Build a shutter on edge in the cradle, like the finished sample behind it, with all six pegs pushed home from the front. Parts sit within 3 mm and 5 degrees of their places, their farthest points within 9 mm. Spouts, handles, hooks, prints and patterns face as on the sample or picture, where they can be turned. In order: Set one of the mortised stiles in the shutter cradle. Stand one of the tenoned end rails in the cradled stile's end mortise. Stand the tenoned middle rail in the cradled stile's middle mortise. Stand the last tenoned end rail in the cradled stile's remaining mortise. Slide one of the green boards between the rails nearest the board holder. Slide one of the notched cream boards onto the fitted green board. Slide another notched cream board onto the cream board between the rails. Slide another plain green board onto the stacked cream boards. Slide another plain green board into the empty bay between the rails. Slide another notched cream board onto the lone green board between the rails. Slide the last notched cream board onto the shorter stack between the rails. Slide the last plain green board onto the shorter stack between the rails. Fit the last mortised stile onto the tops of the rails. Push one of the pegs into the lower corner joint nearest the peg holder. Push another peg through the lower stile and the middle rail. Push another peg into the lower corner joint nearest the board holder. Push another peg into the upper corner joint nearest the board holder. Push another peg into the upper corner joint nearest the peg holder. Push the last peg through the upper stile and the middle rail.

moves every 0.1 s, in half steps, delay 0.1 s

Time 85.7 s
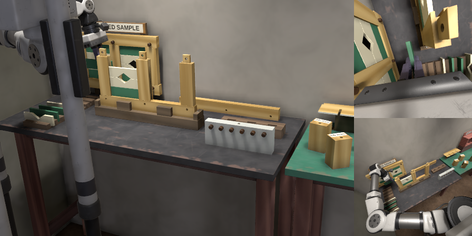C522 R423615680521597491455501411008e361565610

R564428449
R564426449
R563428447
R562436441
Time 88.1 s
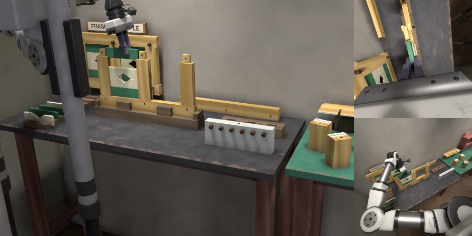C522 R451600651521597489455500411008e363555610

hold
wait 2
R500520500
R500538500
R500544500
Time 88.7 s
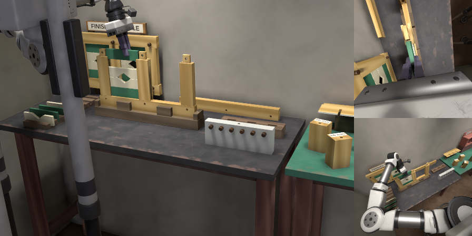C522 R451602651521597489455500411008e363556610

R500536500
R500522500
hold
hold
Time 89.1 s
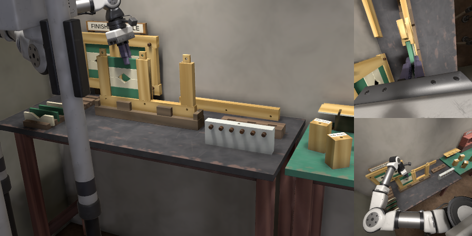C522 R451609651521597489455500411008e362559611

R500504500
R500500500500500500516
hold
hold
hold
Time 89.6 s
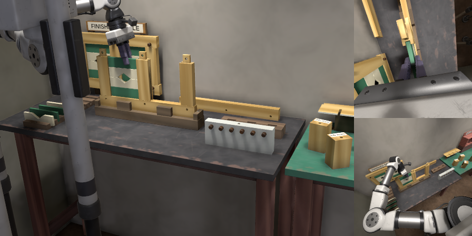C522 R451609651521597489455500411021e362559611

hold
hold
R500478500
R499456498500500500503
R492448498
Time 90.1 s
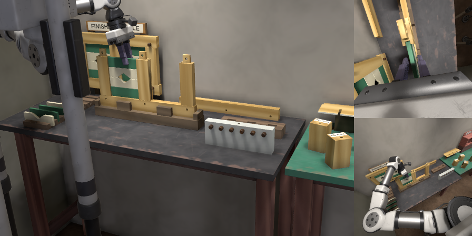C522 R451608651521597489455500411024e362559611

R477454498
R447470496
R420488490
R402512489
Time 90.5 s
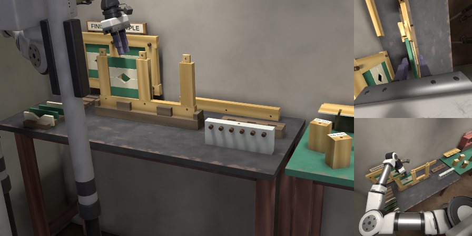C522 R446598651521597490455500411027e359555608

R398530490
R399542499
R401548505
R402552511
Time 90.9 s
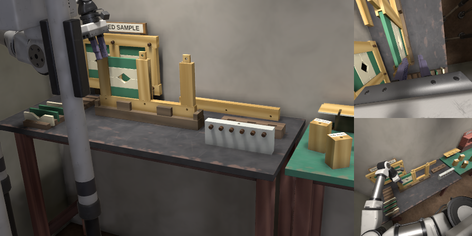C522 R426603649521597490455500411027e347559596

R403554516
R406554516
R404554517
R406556516
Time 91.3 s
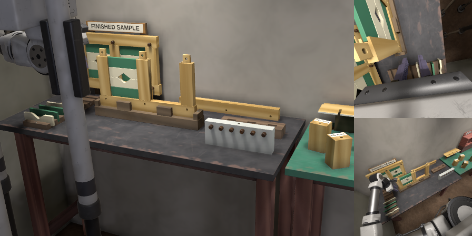C522 R406614652521597489455500411027e339566586

R408558517
R413564516
R419570515
R433576510
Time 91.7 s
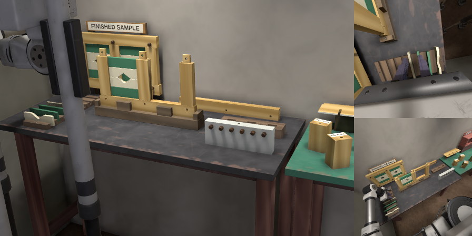C522 R387626656521597489455500411027e336573580

R452574507
R476562504
R491544501
R498522501
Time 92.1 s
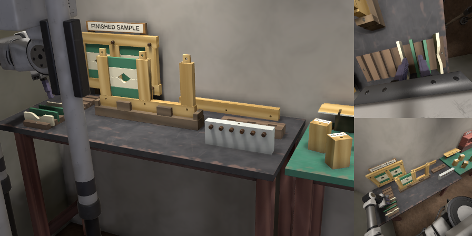C522 R376641657521597489455499411027e336580578

hold
hold
R502500499
hold
hold
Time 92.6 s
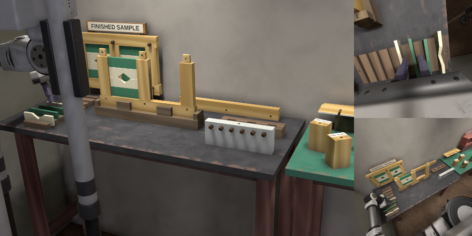C522 R376644657521597489455499411027e336581578

hold
R500520500
R500542500
R502552499
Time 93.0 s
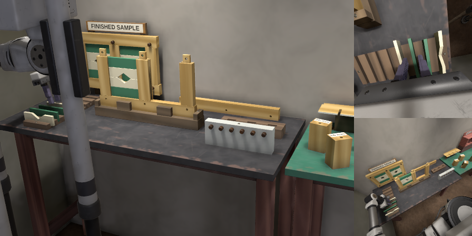C522 R376647657521597489455499411027e336581578

R500544500
R501526497
hold
R500500500
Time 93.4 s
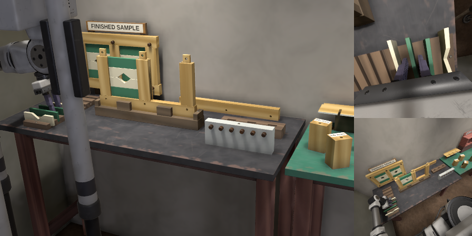C522 R376654657521597489455499411027e337586578

R498500501500500500473
hold
R500500500
hold
hold
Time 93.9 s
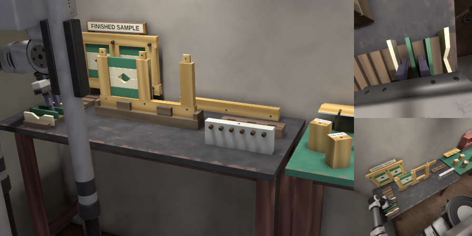C522 R376654657521597489455499411024e337586578

hold
hold
hold
R500478500
R504454499
